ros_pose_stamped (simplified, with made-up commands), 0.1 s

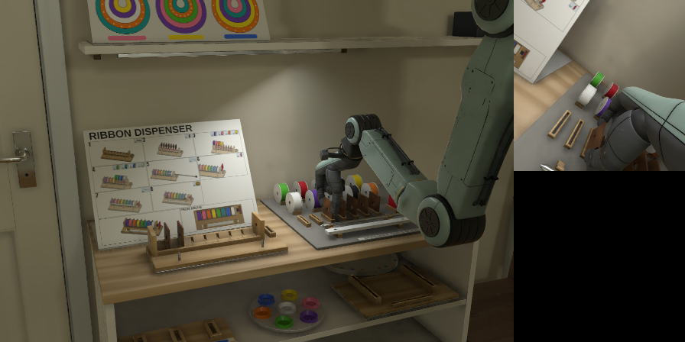R 605 -160 52, 0 0 -100, 94 -33 0, 29, tips 20 23 149, 20 89 150, 8 53 88, -13 48 79. Base. Camera -320 851 542, 74 -61 -28, -64 -77 0
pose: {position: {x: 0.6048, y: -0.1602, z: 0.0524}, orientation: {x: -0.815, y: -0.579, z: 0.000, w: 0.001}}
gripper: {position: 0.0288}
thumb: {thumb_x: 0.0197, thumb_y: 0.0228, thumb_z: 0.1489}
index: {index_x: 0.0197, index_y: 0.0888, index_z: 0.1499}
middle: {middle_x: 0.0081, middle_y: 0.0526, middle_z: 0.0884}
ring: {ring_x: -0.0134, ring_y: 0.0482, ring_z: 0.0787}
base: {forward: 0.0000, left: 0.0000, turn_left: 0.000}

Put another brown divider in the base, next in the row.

pose: {position: {x: 0.6048, y: -0.1602, z: 0.0553}, orientation: {x: -0.815, y: -0.579, z: 0.000, w: 0.001}}
gripper: {position: 0.0130}
thumb: {thumb_x: 0.0207, thumb_y: 0.0363, thumb_z: 0.1469}
index: {index_x: 0.0216, index_y: 0.0764, index_z: 0.1479}
middle: {middle_x: 0.0081, middle_y: 0.0526, middle_z: 0.0851}
ring: {ring_x: -0.0134, ring_y: 0.0481, ring_z: 0.0754}
base: {forward: 0.0000, left: 0.0000, turn_left: -0.001}
